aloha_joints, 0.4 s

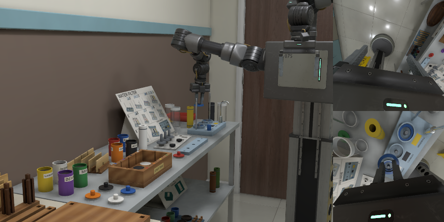R joints 130 65 69 119 63 -2 -149, -81 -656 165, -9 -12 -99, -77 64 0, 20. L joints 142 10 -116 105 -61 45 -160, 452 81 408, 0 0 -100, 26 -97 0, 110. Torso joints 804. Base. Camera 1966 547 528, -81 -57 -17, -57 82 0
[2.481, 0.169, -2.028, 1.832, -1.056, 0.794, -2.788, 1.00, 2.273, 1.139, 1.213, 2.076, 1.105, -0.031, -2.597, 0.18, 0.804, 0.000, 0.000, 0.000]

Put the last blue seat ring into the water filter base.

[2.481, 0.169, -2.029, 1.832, -1.056, 0.793, -2.788, 1.00, 2.296, 1.300, 1.370, 1.998, 0.938, -0.156, -2.433, 0.21, 0.804, 0.000, 0.000, 0.000]
